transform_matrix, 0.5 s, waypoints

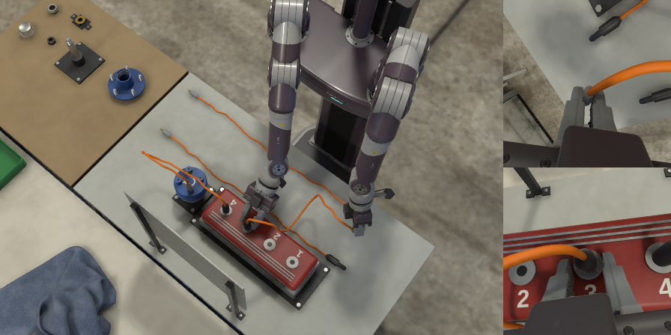R 565 65 144, 67 5 -74, 7 -100 -1, 36. L 396 351 206, 21 27 -94, -66 -67 -34, 11. Base. Camera 989 453 1852, -31 -27 -91, -63 77 -1
right matrix: 0.743 0.068 0.665 0.565 0.045 -0.998 0.052 0.065 0.667 -0.009 -0.745 0.144; gripper: 0.036
left matrix: 0.724 -0.657 0.211 0.396 -0.689 -0.672 0.272 0.351 -0.037 -0.342 -0.939 0.206; gripper: 0.011
base: 0.000 0.000 0.000

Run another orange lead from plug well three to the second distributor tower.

right matrix: 0.915 -0.100 0.391 0.461 -0.044 -0.988 -0.150 0.059 0.401 0.120 -0.908 0.186
left matrix: 0.724 -0.657 0.211 0.396 -0.689 -0.673 0.270 0.348 -0.035 -0.341 -0.939 0.206; gripper: 0.000
